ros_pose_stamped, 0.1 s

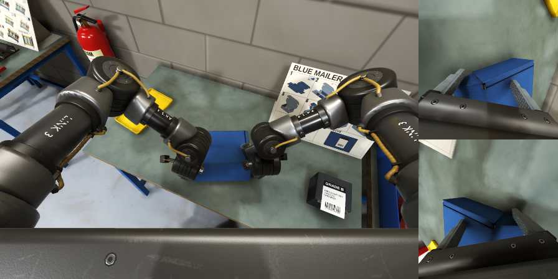R 448 -160 66, 48 0 -88, -80 -41 -44, 102. L 442 66 66, 48 2 -88, 82 -38 44, 101. Base. Head 0 58. Camera 117 -1 746, 53 0 -85, 0 -100 0
right_pose: {position: {x: 0.4478, y: -0.1600, z: 0.0656}, orientation: {x: -0.815, y: 0.524, z: -0.210, w: 0.135}}
right_gripper: {position: 0.1022}
left_pose: {position: {x: 0.4417, y: 0.0661, z: 0.0661}, orientation: {x: 0.803, y: 0.541, z: 0.212, w: 0.129}}
left_gripper: {position: 0.1014}
base: {forward: 0.0000, left: 0.0000, turn_left: 0.000}
head: {pan: 0.001, tilt: 1.013}

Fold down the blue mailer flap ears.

right_pose: {position: {x: 0.4470, y: -0.1601, z: 0.0735}, orientation: {x: -0.830, y: 0.540, z: -0.117, w: 0.079}}
right_gripper: {position: 0.1019}
left_pose: {position: {x: 0.4413, y: 0.0673, z: 0.0734}, orientation: {x: 0.818, y: 0.558, z: 0.120, w: 0.076}}
left_gripper: {position: 0.1042}
base: {forward: -0.0001, left: 0.0000, turn_left: 0.000}
